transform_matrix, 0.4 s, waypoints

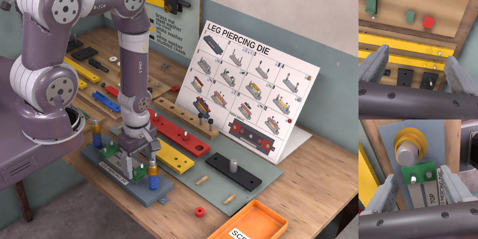R 280 -190 57, 0 0 -100, -100 1 0, 72. L 398 504 163, 0 0 -100, 0 100 0, 94. Base. Camera -303 -929 934, 56 56 -61, 71 -71 0
right matrix: -0.007 -1.000 -0.003 0.280 -1.000 0.007 -0.001 -0.190 0.001 0.003 -1.000 0.057; gripper: 0.072
left matrix: -1.000 0.000 -0.002 0.398 0.000 1.000 -0.001 0.504 0.002 -0.001 -1.000 0.163; gripper: 0.094
base: 0.000 0.000 0.000

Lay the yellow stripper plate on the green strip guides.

right matrix: -0.007 -1.000 -0.004 0.345 -1.000 0.007 -0.001 -0.180 0.001 0.004 -1.000 0.092
left matrix: -1.000 0.000 -0.001 0.398 0.000 1.000 -0.001 0.504 0.001 -0.001 -1.000 0.162
